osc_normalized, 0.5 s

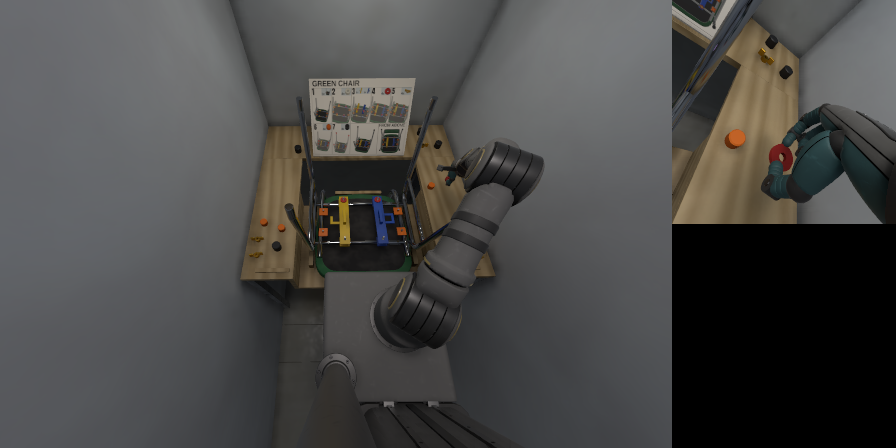R 553 -270 239, -5 2 -100, 92 -40 -5, 12, tips 14 22 91, 15 56 92, 5 37 55. Base. Head 0 62. Camera 4 158 913, 47 0 -88, 0 -100 0

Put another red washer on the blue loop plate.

[-0.392, 0.592, -0.193, 0.001, 0.076, -0.099, 1.00, 0.000, 0.000, 0.000, 0.000, 0.000, 0.000, 0.000, 0.000, 0.000, 0.000, 0.000, 0.000, 0.000, 0.000]
